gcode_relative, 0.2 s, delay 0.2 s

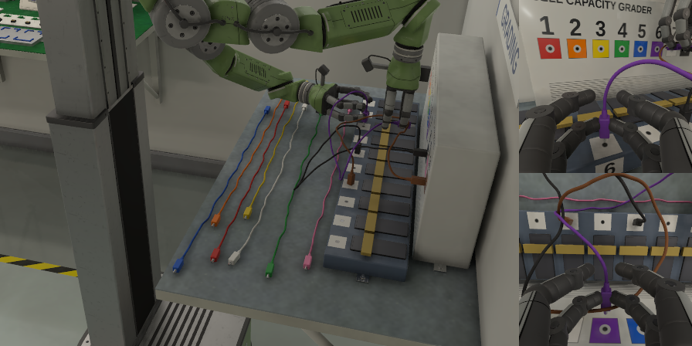R 557 78 171, -3 0 -100, -4 100 0, 22, tips 19 -19 146, 18 19 147, -18 11 145, -18 -10 144. L 478 283 87, 95 -32 1, -32 -95 -3, 23, tips 18 20 147, 18 -19 147, -18 -12 146, -18 10 145. Base. Camera 536 -1161 816, -19 81 -55, 97 24 2

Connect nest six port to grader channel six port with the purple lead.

T1 G91 G1 X0.0 Y0.0 Z0.0 A0.0 B0.0 C0.0 S22.2
T2 G91 G1 X-1.7 Y0.0 Z-4.8 A0.1 B0.4 C0.0 S22.6
